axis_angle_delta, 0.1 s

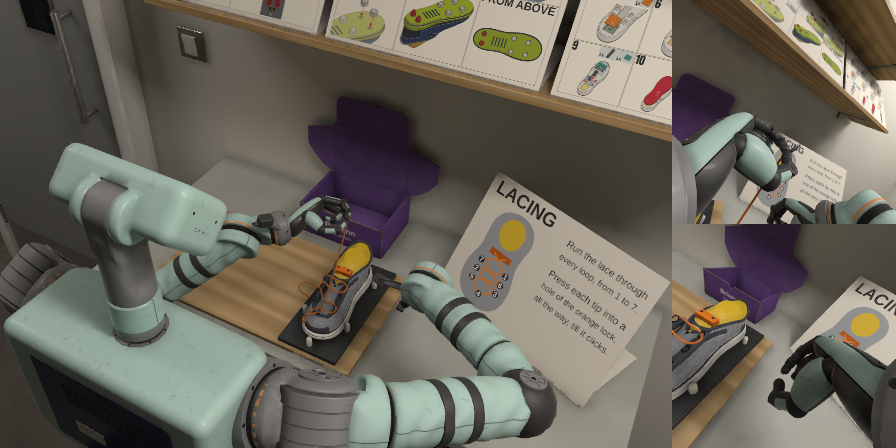R 512 -153 135, -4 34 -94, 100 2 -3, 3, tips 15 28 91, 15 51 91, 6 36 62. L 469 -50 337, 16 -98 -12, -97 -14 -21, 0, tips 15 -33 90, 16 -44 92, 6 -38 53. Base. Camera -366 -492 1150, 66 37 -65, 49 -87 0

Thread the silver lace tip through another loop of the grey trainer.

right position: 0.0 0.0 0.0; rotation: 0.45 0.53 -0.72 0.2; gripper: 0.3; thumb: 0.0 0.0 0.0; index: 0.0 0.0 0.0; middle: 0.0 0.0 0.0
left position: 0.6 -1.2 4.2; rotation: -0.98 -0.20 0.05 1.2; thumb: 0.1 -1.0 -0.6; index: 0.2 1.0 -0.7; middle: 0.0 0.0 0.0
base: 0.0 0.0 0.0
